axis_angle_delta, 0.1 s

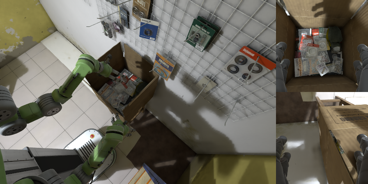R 428 -119 972, 30 19 -93, -13 98 16, 126, tips 19 -74 147, 18 74 147, -18 75 147, -18 -74 147. L 588 154 1082, 53 -4 -85, 7 -99 9, 126, tips 18 75 147, 18 -74 147, -18 -74 146, -18 74 146. Camera 369 -281 1913, 27 26 -93, 75 -66 3

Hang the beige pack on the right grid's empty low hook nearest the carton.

right position: -1.6 -1.1 0.5; rotation: -0.97 -0.10 -0.22 2.3; gripper: 12.6; index: 0.0 0.0 0.0; middle: 0.0 0.0 0.0; ring: 0.0 -0.1 0.0
left position: 0.0 0.0 0.0; thumb: 0.0 0.0 0.0; index: 0.0 0.0 -0.1; middle: 0.0 0.0 0.0; ring: 0.0 -0.1 0.0
